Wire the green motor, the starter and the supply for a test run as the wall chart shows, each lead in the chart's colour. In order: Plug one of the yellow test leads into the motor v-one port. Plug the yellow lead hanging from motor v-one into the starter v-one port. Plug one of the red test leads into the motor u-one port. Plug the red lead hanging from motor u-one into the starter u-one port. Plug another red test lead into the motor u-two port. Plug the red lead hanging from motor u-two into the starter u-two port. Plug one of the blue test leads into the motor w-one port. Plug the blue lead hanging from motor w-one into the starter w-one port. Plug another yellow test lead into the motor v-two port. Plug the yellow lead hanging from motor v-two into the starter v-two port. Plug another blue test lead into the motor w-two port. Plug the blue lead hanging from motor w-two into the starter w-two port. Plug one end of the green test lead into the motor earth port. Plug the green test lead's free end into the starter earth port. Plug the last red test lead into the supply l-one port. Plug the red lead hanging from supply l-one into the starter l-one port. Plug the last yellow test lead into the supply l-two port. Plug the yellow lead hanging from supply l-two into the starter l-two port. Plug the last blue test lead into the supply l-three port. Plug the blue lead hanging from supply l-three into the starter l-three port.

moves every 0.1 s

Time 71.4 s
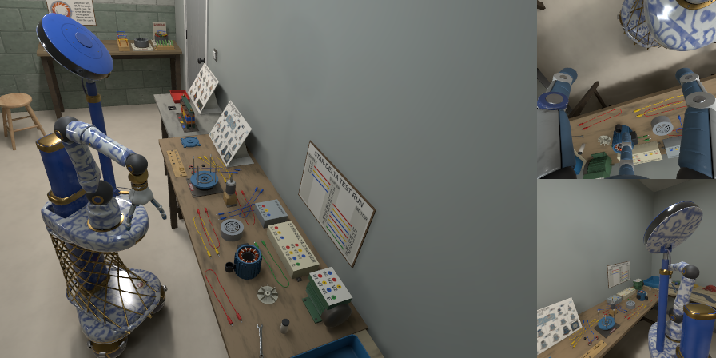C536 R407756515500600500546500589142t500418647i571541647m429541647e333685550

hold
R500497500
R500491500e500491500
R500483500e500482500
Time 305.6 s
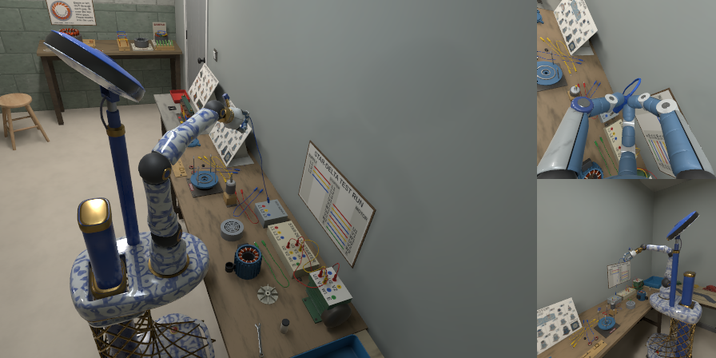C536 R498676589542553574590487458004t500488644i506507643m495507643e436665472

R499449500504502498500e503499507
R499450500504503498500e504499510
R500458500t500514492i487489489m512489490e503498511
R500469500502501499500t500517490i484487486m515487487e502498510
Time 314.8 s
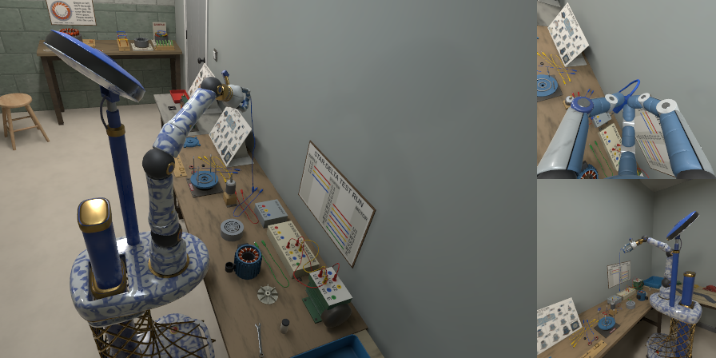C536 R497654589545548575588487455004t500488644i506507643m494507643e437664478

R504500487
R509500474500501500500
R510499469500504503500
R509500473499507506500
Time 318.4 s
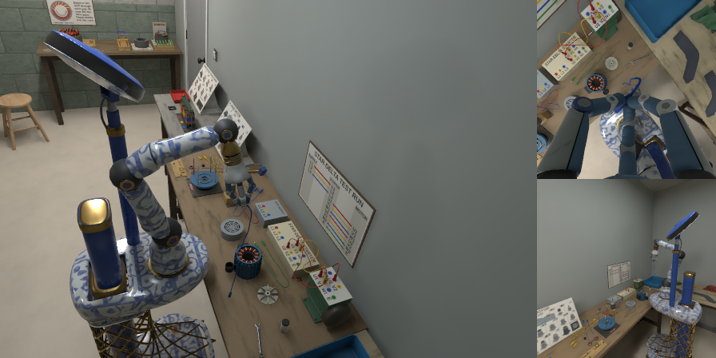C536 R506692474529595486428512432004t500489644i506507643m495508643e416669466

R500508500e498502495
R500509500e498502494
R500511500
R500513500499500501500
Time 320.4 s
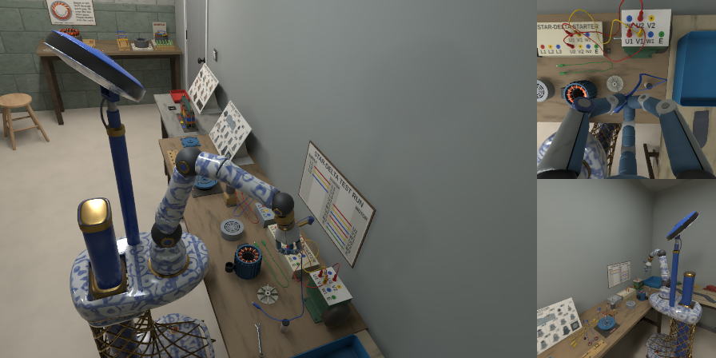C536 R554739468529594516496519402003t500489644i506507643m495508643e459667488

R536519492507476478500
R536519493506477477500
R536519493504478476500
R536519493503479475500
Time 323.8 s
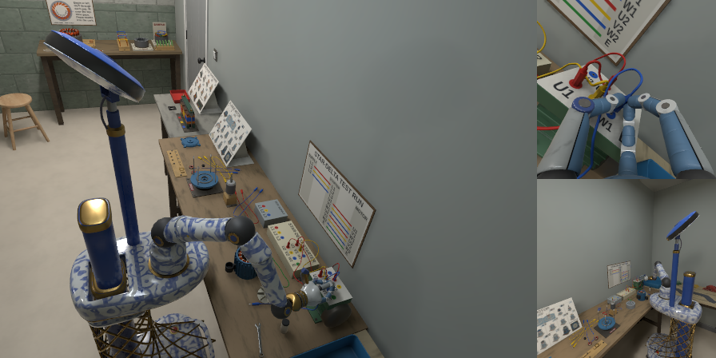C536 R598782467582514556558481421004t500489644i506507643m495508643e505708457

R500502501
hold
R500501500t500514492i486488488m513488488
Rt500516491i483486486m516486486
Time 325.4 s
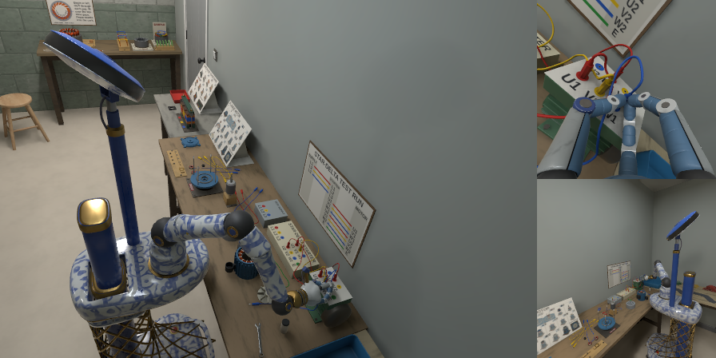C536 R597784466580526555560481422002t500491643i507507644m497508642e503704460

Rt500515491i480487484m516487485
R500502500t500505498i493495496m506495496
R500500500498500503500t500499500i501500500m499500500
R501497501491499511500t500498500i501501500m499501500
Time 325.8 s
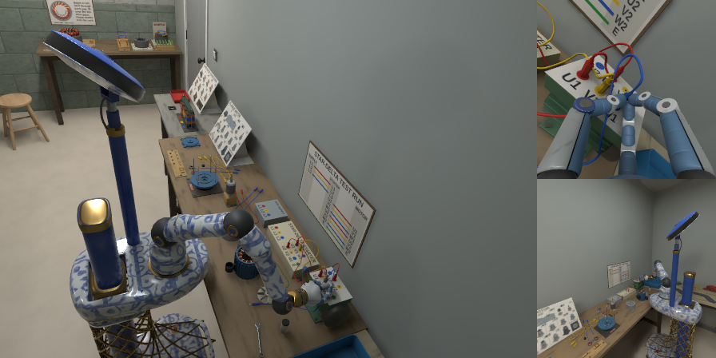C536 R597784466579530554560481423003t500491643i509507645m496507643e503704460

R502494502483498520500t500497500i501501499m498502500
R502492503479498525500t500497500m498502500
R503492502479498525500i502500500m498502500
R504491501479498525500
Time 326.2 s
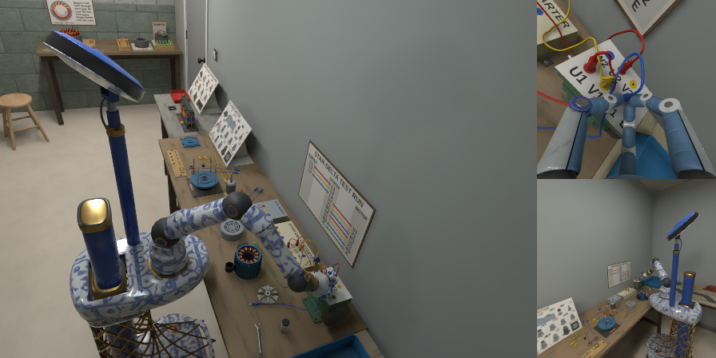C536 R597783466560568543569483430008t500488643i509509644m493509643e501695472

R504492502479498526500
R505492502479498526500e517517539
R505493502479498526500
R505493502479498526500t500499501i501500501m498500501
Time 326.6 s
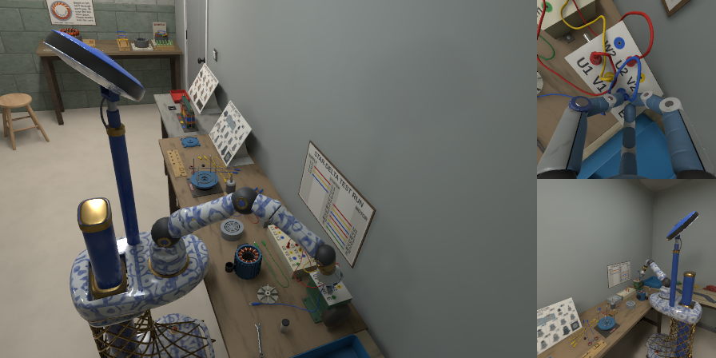C536 R598780467528594521577491437010t500487643i511508644m493510643e507701487

R505494501480498525500t500497502i503501501m495500502
R503497501487499517500t500495503i504501502m493500503
Ri504501502m494500503
R498500500t500497501m495500502
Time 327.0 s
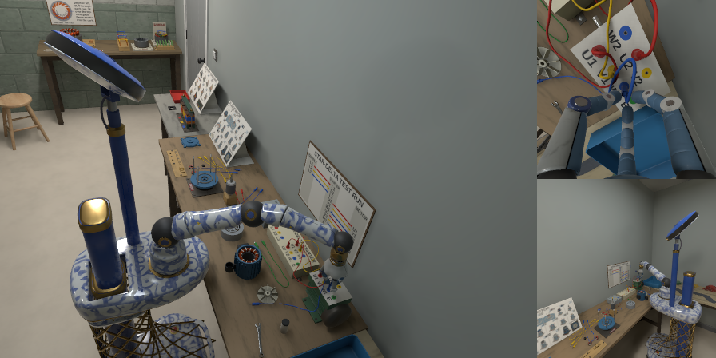C536 R598780467509599507579497439018t500483646i515509646m486510646e514715487

hold
Ri501500500
Rt500501500i499499500m501499500
Rt500504500i496497500m503498500
Rm504498500
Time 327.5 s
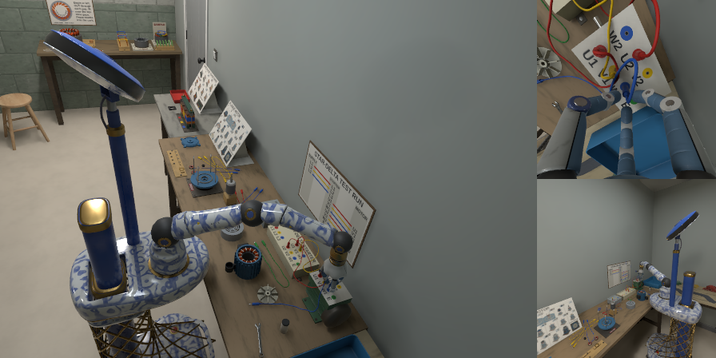C536 R598780467509599507579497439019t500482646i515509646m485509646e514715487

Rt500504500i496497500m504498500
Rt500504500i496498500m504497500
Rt500504500i497498500m504497500
Rt500502499i496498498m504497498
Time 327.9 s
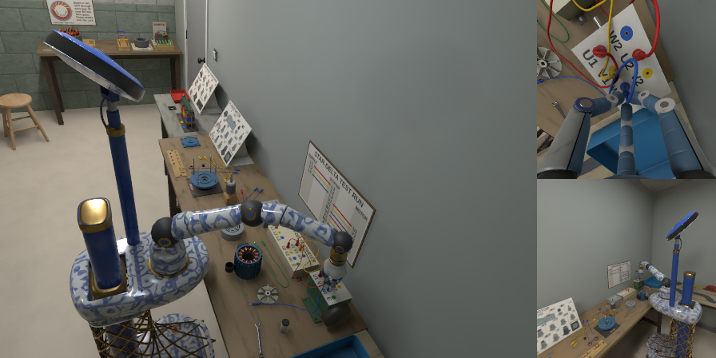C536 R598780467509599507579497439007t500488646i510506647m490506647e514715487

Rt500510495i486492492m513492492
Rt500515492i480489486m518490487
R500500503t500510496i487492492m511494494
R499502506t500504498i493495496m504498498
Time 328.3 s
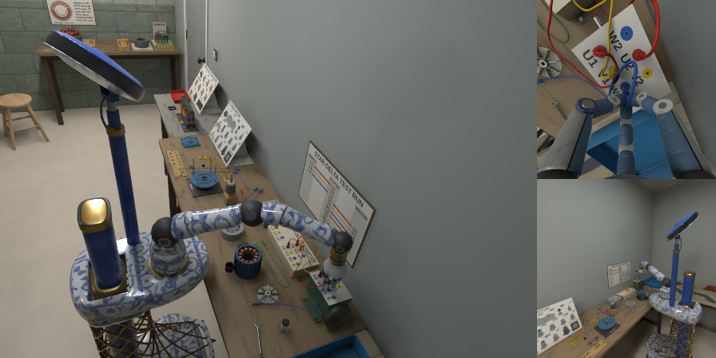C536 R598780468509599507579497439000t500492645i507505645m495503643e514715487

R499505505t500502499i495496497m502499499
R499508502i495496497
R500511501
R500514501t500503499i494494497m504498498
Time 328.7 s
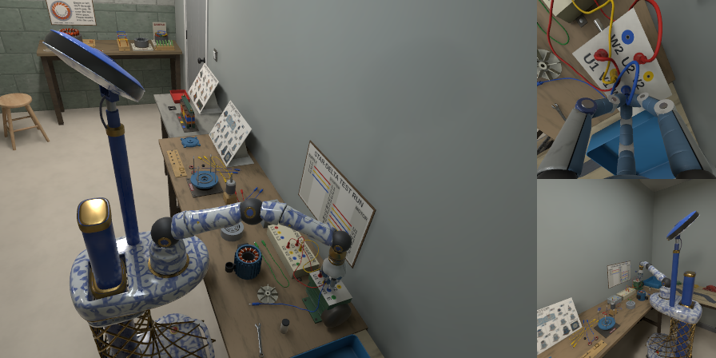C536 R598781469510599507579496439000t500491645i507506645m494503644e514714489

R500516500t500504499i493494497m505497498
R500519500t500505498i492493497m506497497
Rt500506497i492492496m507497496
Rt500507497i492491496m508497496
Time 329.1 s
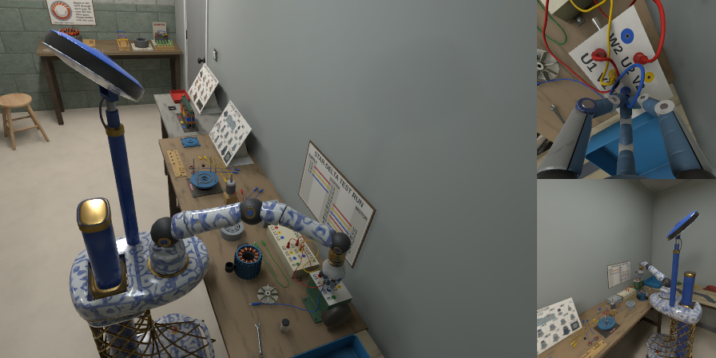C536 R598782468510599507579496439000t500491645i505507644m495502644e514715489

Rt500507496i491490495m509496494
hold
Rt500508496i489490494m510495494
R500507501t500504497i494493496m505498496
R500500500t500494500i505499501m495504500
R500488500t500487502i513504503m487509503
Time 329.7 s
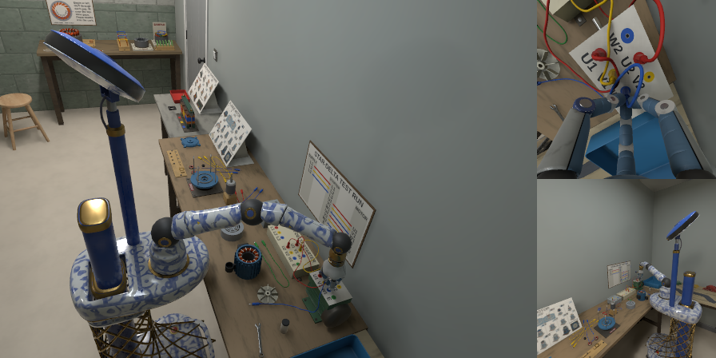C536 R598782468509599507579497439003t500488644i506507644m493503643e514715488

R498475500t500487502i516505503m485510503
R490462499500502500500i513505502m489506502
R482458498502505501500i506502501
R468465500504509504500i501500500
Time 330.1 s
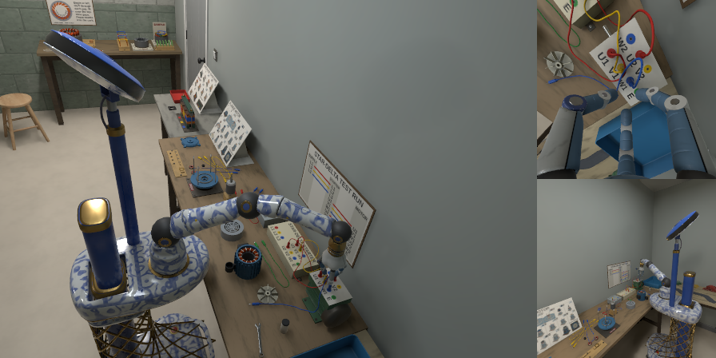C536 R593767468509599508576498435030t500477646i520512647m480511646e511708488

R457477500506512507500e478466512
R451492502505513509500
R449504502502513509500
R450513502499512509500
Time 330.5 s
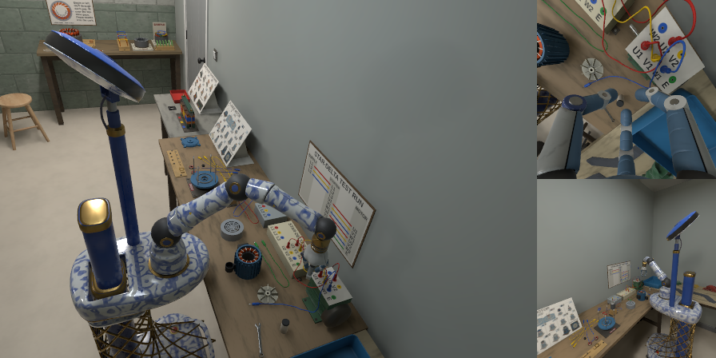C536 R573764469501599512562509422030t500477646i520511646m480511646e500693495

R450519502496511509500
R451525502495511508500
R452529503495511506500
R455532502495510504500e482489519
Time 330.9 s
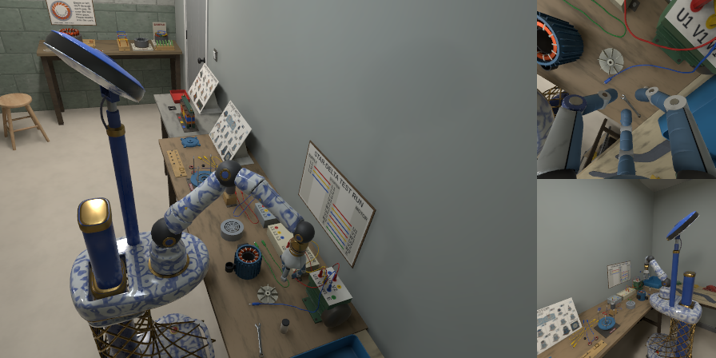C536 R555773469494600508550510414030t500477646i520511646m480511646e491685502

R458535502495510502500
R461539502496510499500
R464541502496509497500
R468544501496509496500
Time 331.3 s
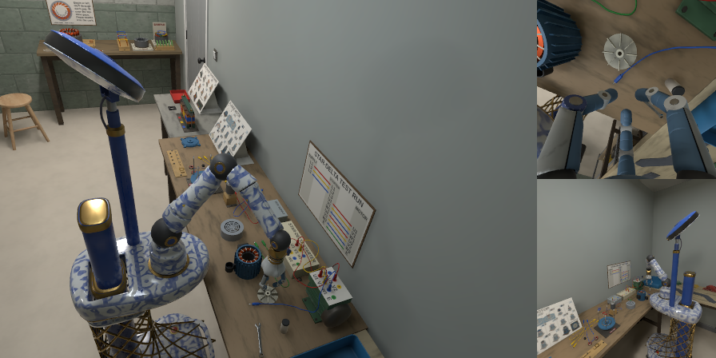C536 R539789470496600503537504407030t500477646i520511646m480511646e485682507

R473545502497508497500
R483539501498506498500
R492530500499504499500
R498517500
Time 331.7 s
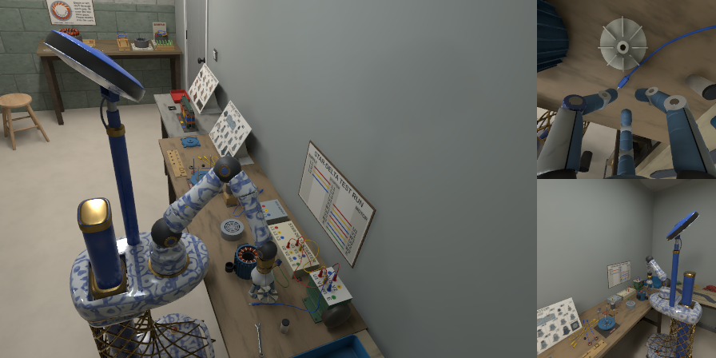C536 R531807470500600500528500404030t500477646i520511646m480511646e488685508

hold
hold
hold
R501510500500499500500
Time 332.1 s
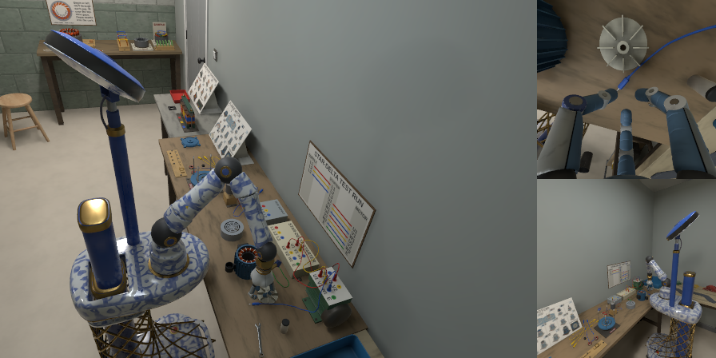C536 R531808470500600500528500404030t500477646i520511646m480511646e489685508

R501521500500498500500
R502526500500498500500e517515498
R502526500500498499500e516515497
R500526500
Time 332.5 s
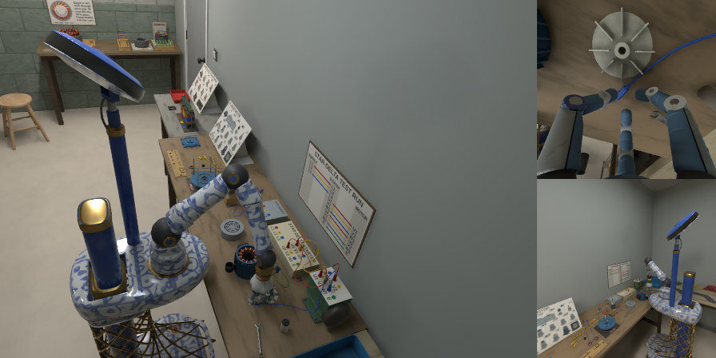C536 R532819470500600500530500405030t500477646i520511646m480511646e496691507

R500524500
R500519500
R500515500
R500511500
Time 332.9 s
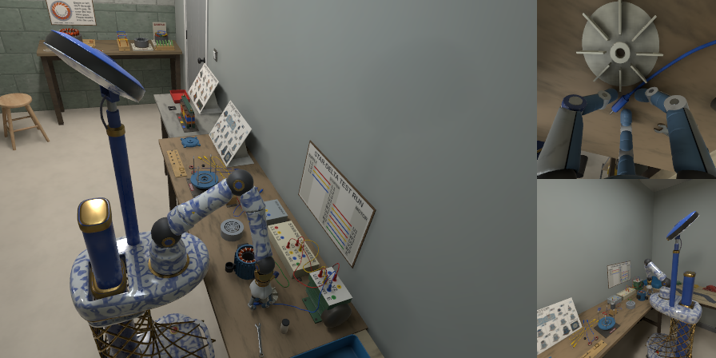C536 R532826470500600500531500405029t500477646i519511646m480511646e500696505

R500510500m500500501
R500511500t500502499i497498499m504498499
Rt500508497i490494496m511494496
Rt500514494i482490491m518490491
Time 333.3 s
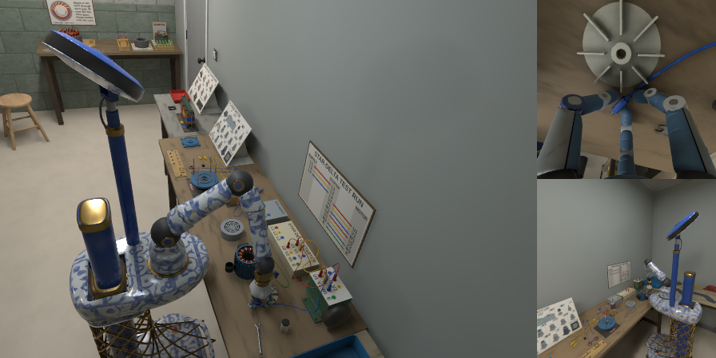C536 R532827471500600501531501405019t500480644i514508643m486508643e501696504

Rt500520491i477486486m523486486
Rt500517493i482489488m518490488
R500507499t500519491i483489486m519487485
R499507501i484490487
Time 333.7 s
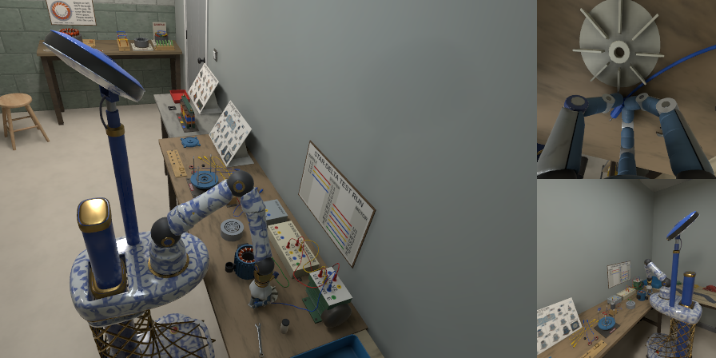C536 R532827471501600501531501405002t500487641i504503639m494506640e501696504

R499507501t500518492i484490488m518487487
R500506500t500515493i486492490m516488488
Rt500513495i488492492m514488490
Rt500511496i491494494m511490493
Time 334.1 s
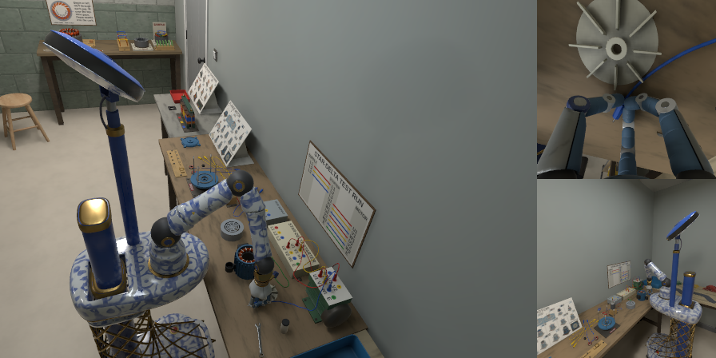C536 R531827472501600501530501405002t500488641i504503639m494507640e501696504

Rt500508498i494496497m508492496
Rt500505500i498498500m504494498
R500506499t500505499
R500501499t500513494i488492491m514487489
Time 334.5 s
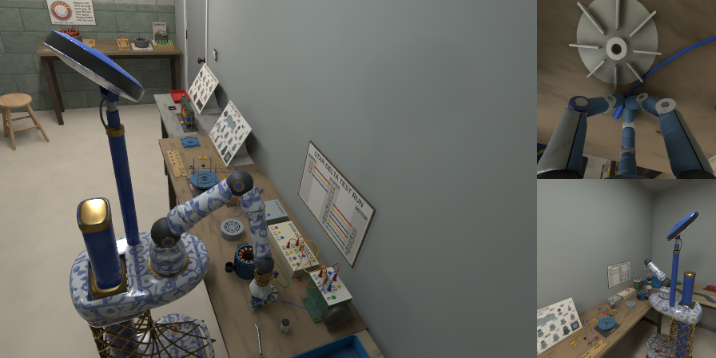C536 R532827471501600501530501405003t500488642i504504640m493508642e501696504

R500495499t500519489i481488484m521483482
R500489500t500520489i480488484m522484482
R500483500t500518489i482489485m519485484
R499479500t500513494i488492491m511488491
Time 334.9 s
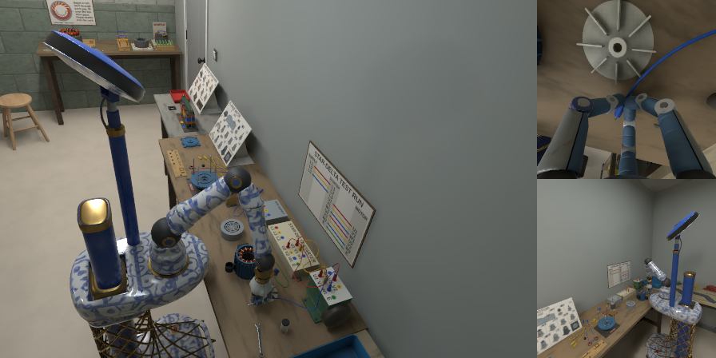C536 R532822471501600500531500405000t500489643i504503641m497508641e498694505

R500477500t500509496i491494494m508490494
R499484500t500510496
Rt500512494i488493492m511488491
R500499500t500513493i487492491m512488490
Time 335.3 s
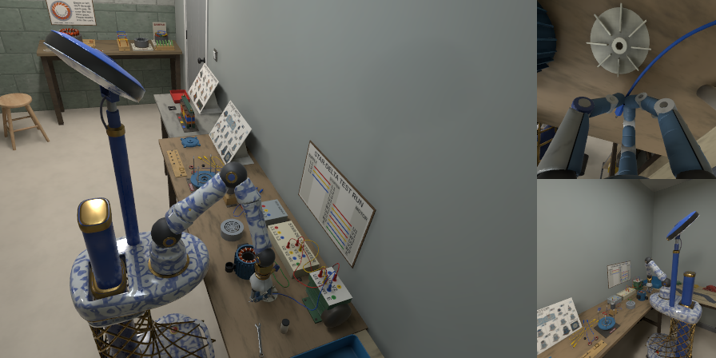C536 R531816471501600500531500405001t500489644i505503642m495508642e494690507

Rt500514492i485492490m514487489
R500501500t500515492i485491489
R500508500m514486488
R500515500m515486488
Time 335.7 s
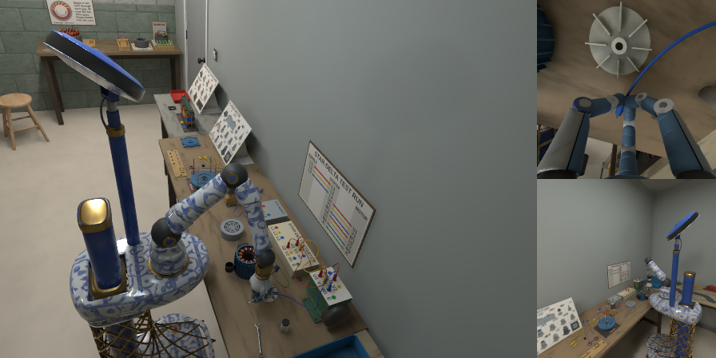C536 R531818471500600500531500405001t500490644i505503642m496508643e495690507

R500518501i484491488
R500517500
R500513500t500515492
R500509500
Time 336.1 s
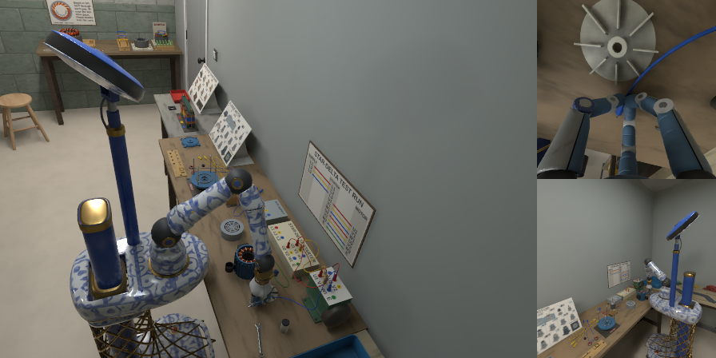C536 R531825471500600500530500405001t500490644i505503642m496508643e499694505

hold
hold
Rt500511494i485493490m513487489
Rt500507496i490495494m508490493
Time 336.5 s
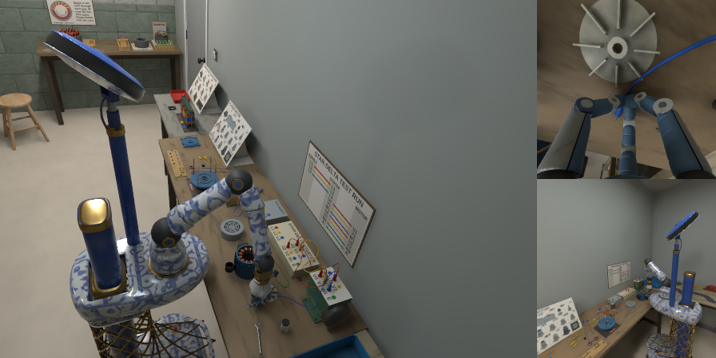C536 R531826472500600500531500405000t500492643i505502642m496508643e499695505

Rt500505498i493497497m506493496
Rt500500499i498500499m501496498
R500501500t500490502i509507502m490502501
Rt500482503i518512504m483506503
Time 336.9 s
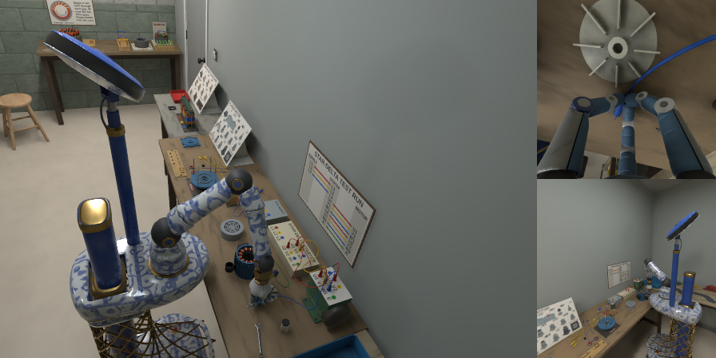C536 R531826472500600500531500405008t500486645i509505644m491508643e499695505

Rt500482503i517511504m482506504
Rt500489501i512507502m488505502
Rt500496500
Rm498501500
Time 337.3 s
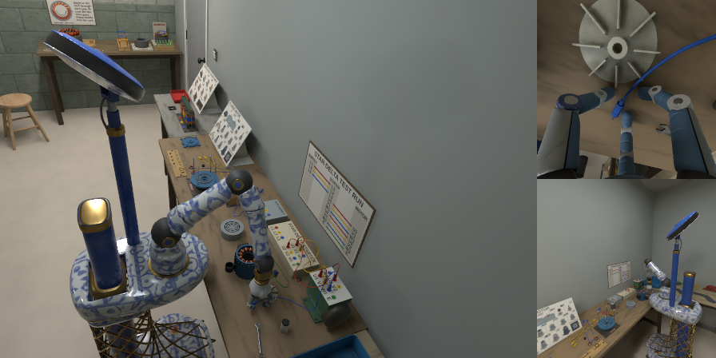C536 R531826472500600500531500405039t500471646i524514647m476514646e500695505

R500498500t500501500
R500489500
R500478500e488489509
R500472500
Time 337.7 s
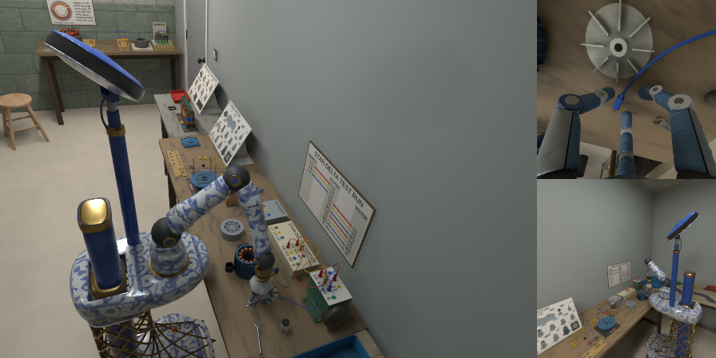C536 R531820472501600500531500405040t500472646i524514647m476514647e497692506

R500471500500500501500
R500471500
R500472500
R500482500
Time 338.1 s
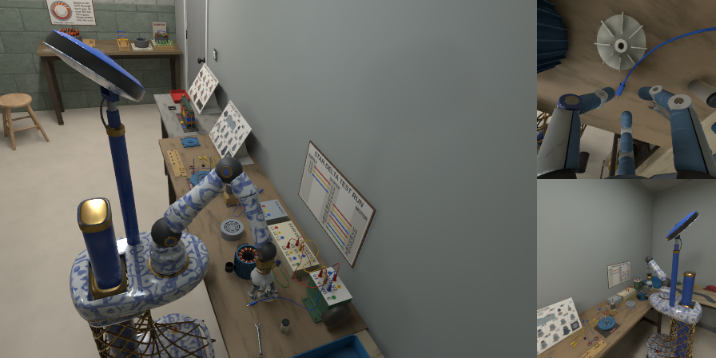C536 R531808472500600500531500405039t500472646i524514647m476514647e490686508

R500493500
hold
hold
R496511498500493500500t500505500i496498500m504497500
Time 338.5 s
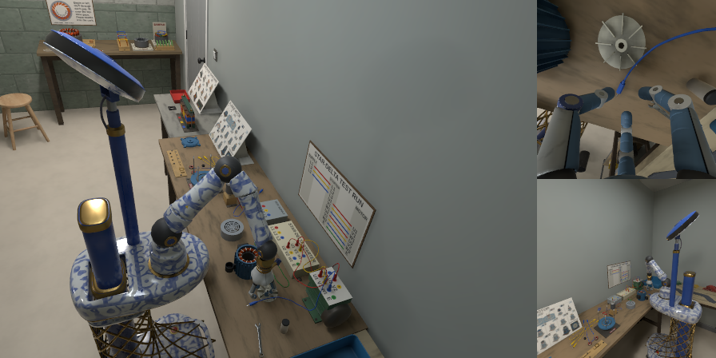C536 R531807471500600500532500405039t500473646i524514647m476514647e489685509

R493523497500485500500
R491528496500482500500t500501500i498499500m501499500
R491527497500483500500t500506498i491495497m509495497
R494526498501489500500t500501500i499499500m501500500
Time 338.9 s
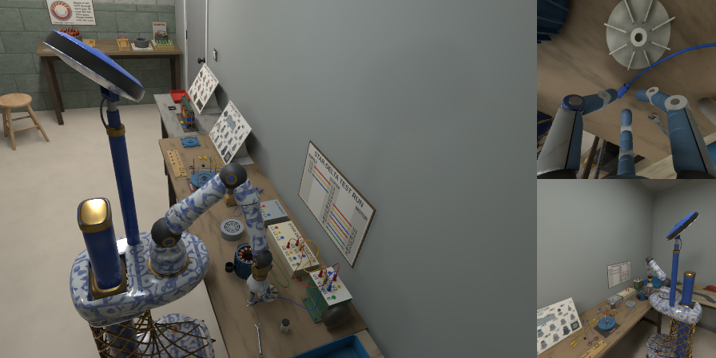C536 R528819470499600500553500415026t500479646i518510645m482510645e494688504

R498524499t500505499i494497498m506497498
R500520500500499500500t500498501i502501501m497502501
R500515500i502501501
R500511500
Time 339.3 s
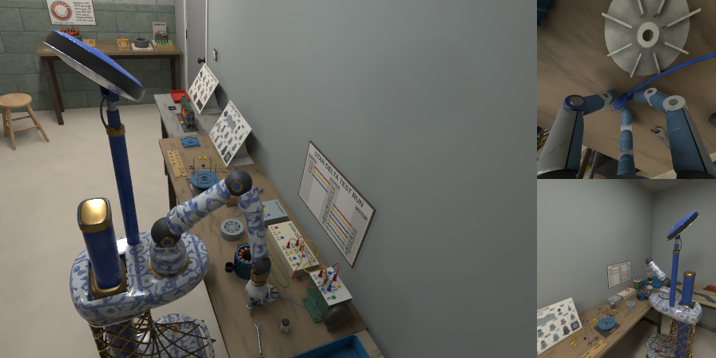C536 R528826470499600500555501416025t500479646i517510645m482510645e499693500

R500510500
R500511500i503502502m498501502
Rt500498501i502501501m498501501
Rt500502499i497498499m504498499
Rt500507497i491495496m509495496
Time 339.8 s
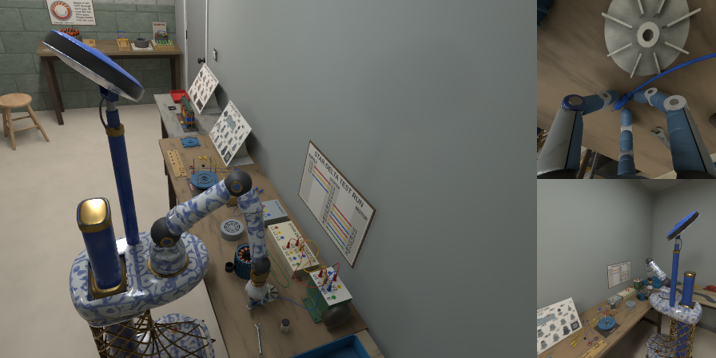C536 R528827470500600501555501416025t500479645i517510644m482510645e499693500

R500509500t500509497i488493495m512493495
R501502499t500505499i494496498m506496498
R502495498t500497503i505502503m495503503
R503493499499503499500t500493504i511505505m489506505
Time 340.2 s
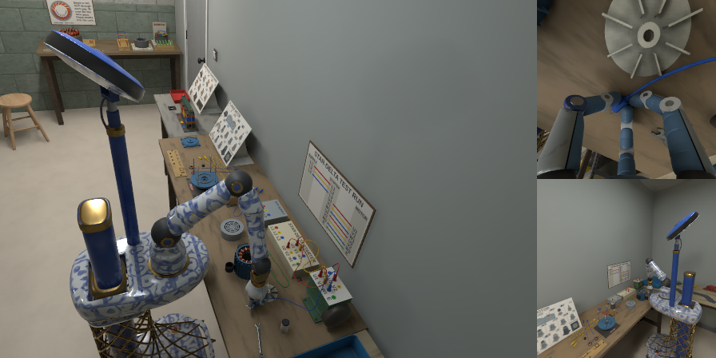C536 R528826470499600501555501416013t500482644i511507643m489507642e499693500

R503494501499505499500t500493503i512506504m489506504
R503501501500504500500i507504502
R502507500
R500510500
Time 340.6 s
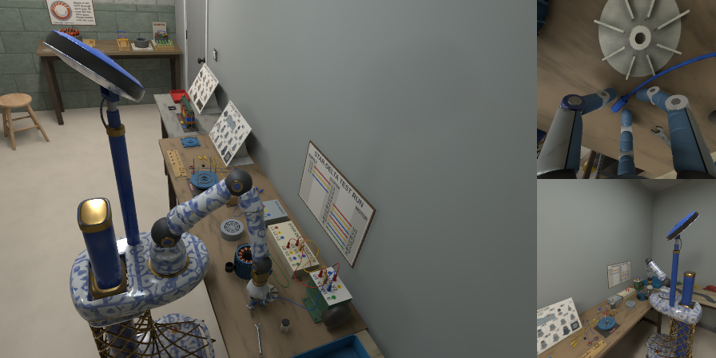C536 R529826470499600501551501414032t500475647i521512646m479512646e499693501

R499511500
Rm499500501
R500511500t500502500i498499500m502498500
Rt500507498i491495497m509495497
